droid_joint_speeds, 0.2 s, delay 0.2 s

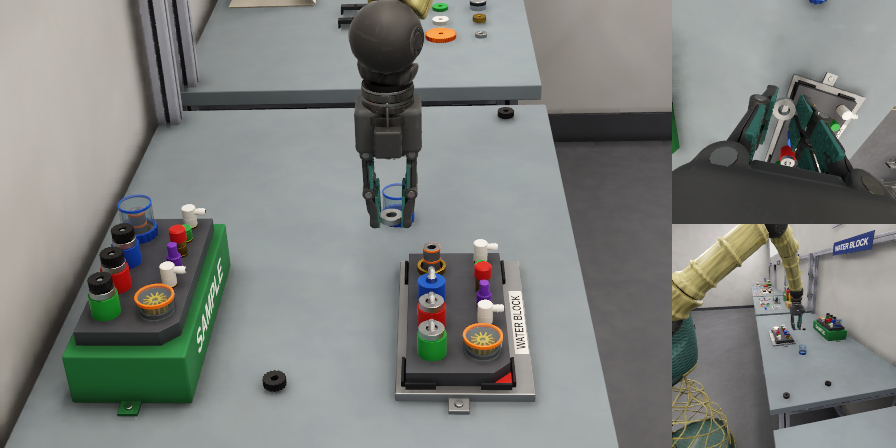R joints 133 20 26 98 -44 -50 -26, 779 -170 978, 0 0 -100, -89 45 0, 27. Torso joints 641. Camera 1275 919 1684, -31 -80 -52, -92 39 -5

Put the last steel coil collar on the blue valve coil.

[-0.05, -0.22, 0.08, -0.04, 0.08, 0.05, 0.14, 0.79, 0.001]
